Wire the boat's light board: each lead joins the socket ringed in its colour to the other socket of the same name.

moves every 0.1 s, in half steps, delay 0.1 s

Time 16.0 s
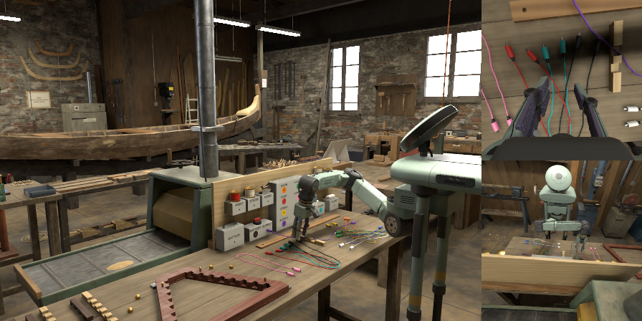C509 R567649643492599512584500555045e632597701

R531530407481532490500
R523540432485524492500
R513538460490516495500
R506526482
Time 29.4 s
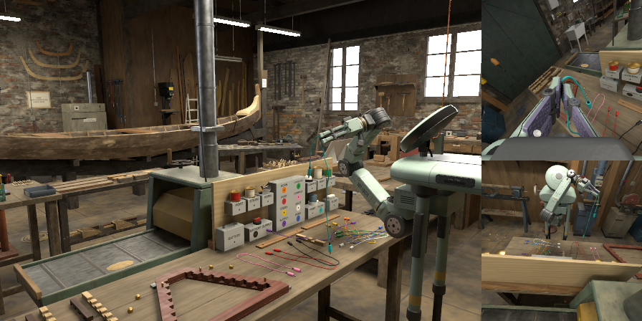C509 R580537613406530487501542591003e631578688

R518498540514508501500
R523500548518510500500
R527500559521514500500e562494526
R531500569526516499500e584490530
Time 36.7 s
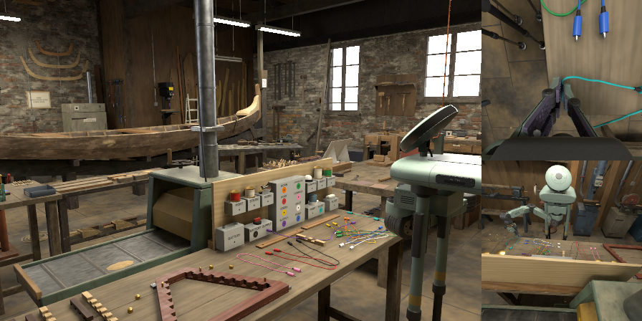C509 R717663728492598483437509577003e753615655

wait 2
R493500495498500501500
R488502489e503520503
R480504480496500501500e504532505
R473506475493500501500e504528502
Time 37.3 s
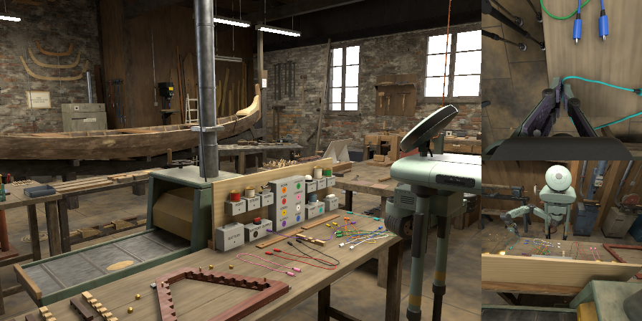C509 R716663727492598482437509577003e753616655

R475506477493500501500e501512502
R481504484
R491502492497500503500
hold
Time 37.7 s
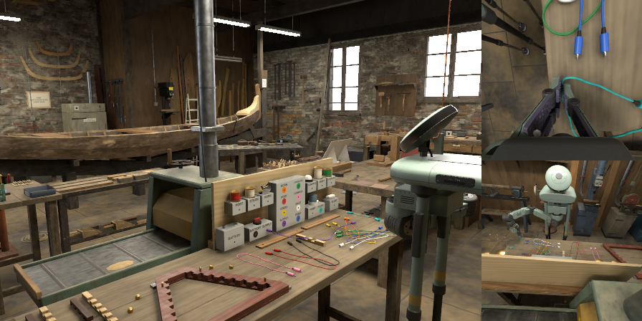C509 R711664723491597478437511576003e754619655

hold
hold
hold
hold
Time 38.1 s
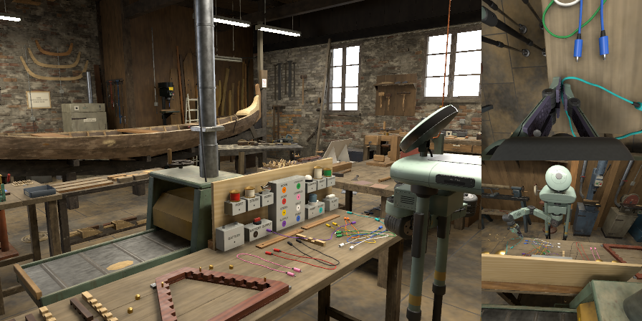C509 R711664723490597477437511576003e754620656

hold
R500500500500500500519
hold
hold
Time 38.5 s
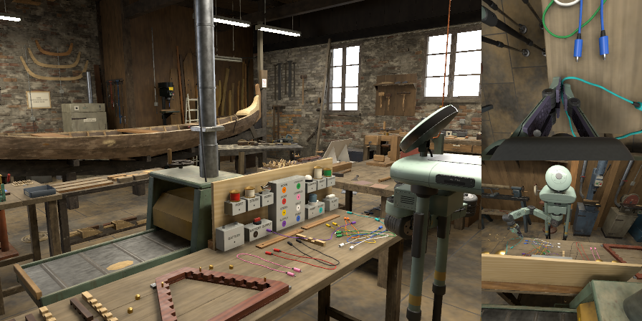C509 R711664723490597477437511576005e754620655

hold
hold
hold
R500490500500500500523
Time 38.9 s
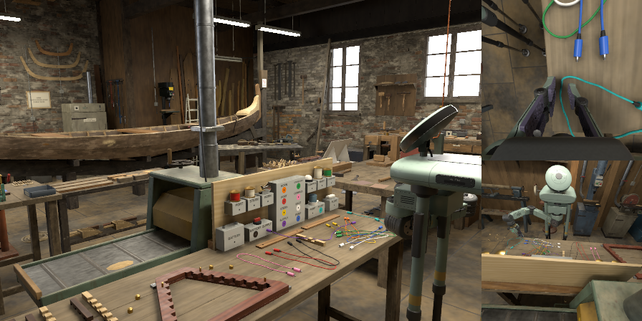C509 R711664723490597477437511576023e754620655

R500472500e497474497
R500448500e492450499
R502420499e486426493
R500406500e478408490
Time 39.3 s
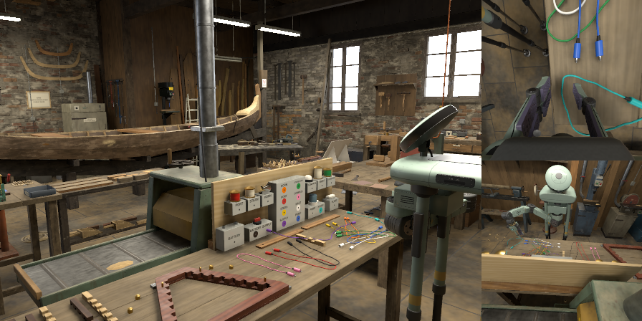C509 R711654723490597478437511576046e752610655

R497410500e477418491
R491434502500506500500e484456500
R482468507500518500500e494490508
R468494512501536502500
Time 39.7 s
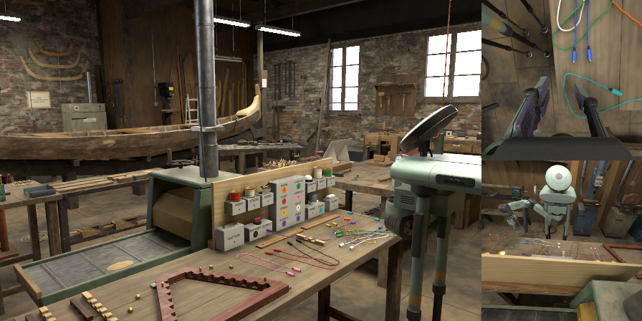C509 R709640723489597478441511580046e749599655

R455506515501556502500
R448508516501568502500e501504502
R445508519503576500500e503506497
R443508520504580502500e502500493
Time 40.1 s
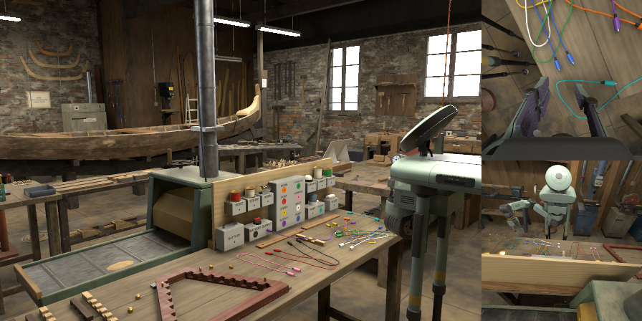C509 R698641727481597487483510598046e749600655

R445508519504580502500e499494493
R445508519503580500500e503506500
R446508520503582500500e502512509
R445508522503582500500e498506513
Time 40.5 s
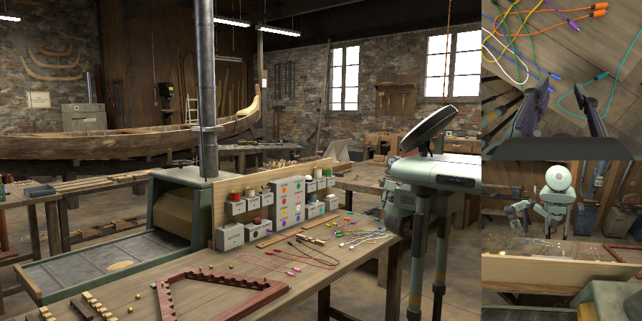C509 R687643731478597502540507591046e749600655

R446506520503582500500e494506521
R445506519504582499500e488498526
R448508519503580497500e485496534
R445508519502580499500e478502548
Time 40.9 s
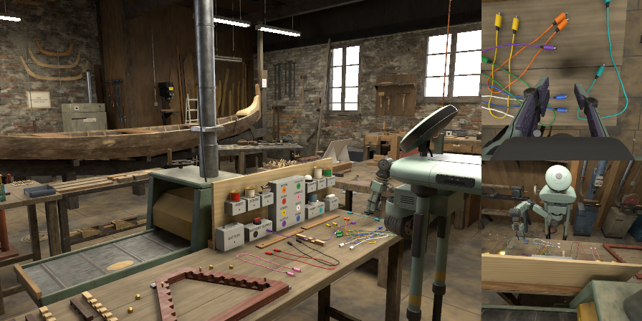C509 R677644735483597515580505560046e747600659

R448508519502580499500e473510560
R448508519502580499500e464500563
R448506519502580499500e454492566
R446508517500582497500e447498573
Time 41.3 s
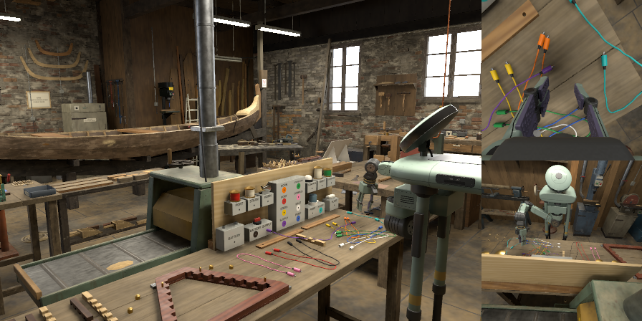C509 R665646739495597522600503506046e741600670

R448508516500580497500e439498574
R451512516500582497500e433482563
R459518514500580497500e436470548
R471528509499570498500e448480537
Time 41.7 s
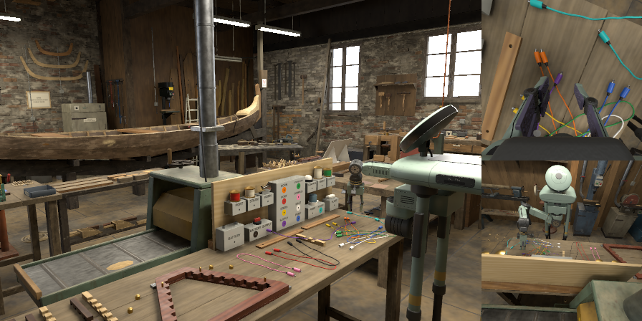C509 R654649742512597519583501444046e725596687

R483540504499556498500e465494527
R493542501500538500500
R497532500500520500500
R500518500
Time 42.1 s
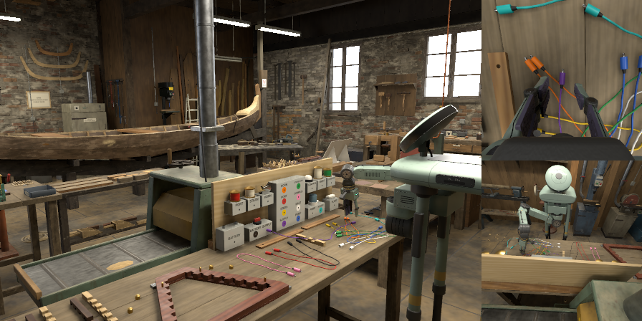C509 R652656743518597514563500422046e720596691

hold
hold
hold
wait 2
R510506505500502500478
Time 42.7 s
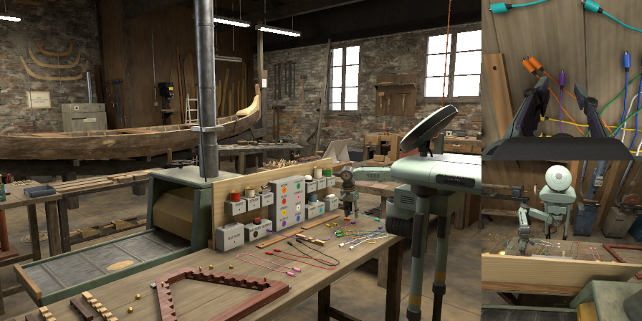C509 R652657743518597514562500422046e720597692

R519514513502504499500
R527522519502506499500
R528528520501506502500
R520534514501504502500
